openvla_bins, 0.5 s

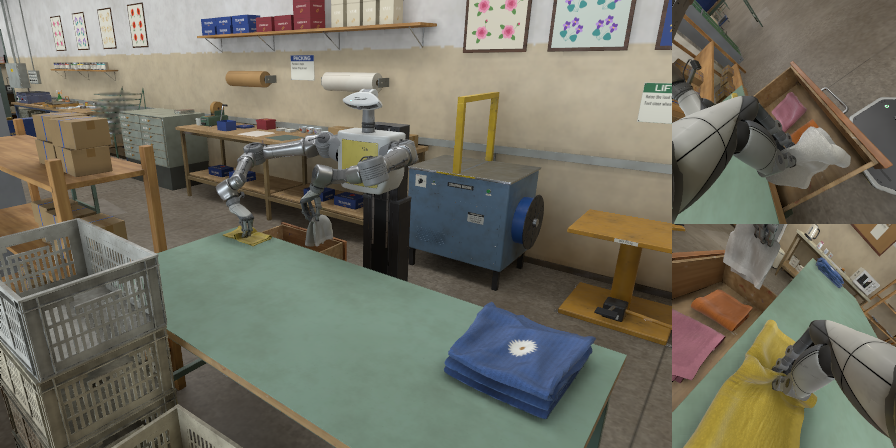R -415 47 2221, 2 95 31, 76 19 -62, 3, tips 16 34 135, 26 52 135, 7 54 135, -11 52 131. L -100 -28 2190, 15 96 22, 74 4 -67, 5, tips 16 -33 135, 24 -52 135, 6 -55 136, -11 -51 132. Base. Camera 1600, -1 -94 -33

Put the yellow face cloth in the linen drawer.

128 107 121 128 128 128 1 128 128 128 128 128 128 128 128 128 128 128 128 127 153 137 119 131 120 0 128 128 128 128 128 128 128 128 128 128 128 128 128 128 128
